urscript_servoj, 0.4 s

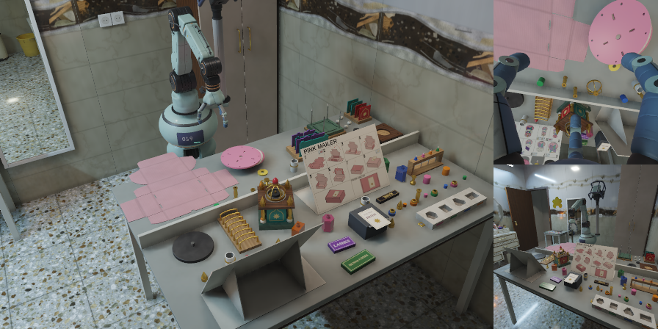R joints -17 9 104 -2 62 -73, 419 121 331, 0 0 -100, -1 100 0, 124, tips 0 -70 147, 60 35 147, -60 35 147. Torso joints 308. Base. Camera 2195 -18 1271, -82 13 -56, 18 98 -4
servoj([-0.2895, 0.1508, 1.8187, -0.0342, 1.0822, -1.2807])
rq_move(33)
set_thumb([0.000, -0.070, 0.147])
set_index([0.060, 0.035, 0.147])
set_middle([-0.060, 0.035, 0.147])
set_torso([0.308])
set_base([0.000, 0.000, 0.0000])

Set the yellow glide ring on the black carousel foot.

servoj([-0.4511, 0.3567, 1.7998, -0.0495, 0.9058, -1.1549])
rq_move(86)
set_thumb([0.000, -0.060, 0.146])
set_index([0.044, 0.026, 0.147])
set_middle([-0.044, 0.026, 0.147])
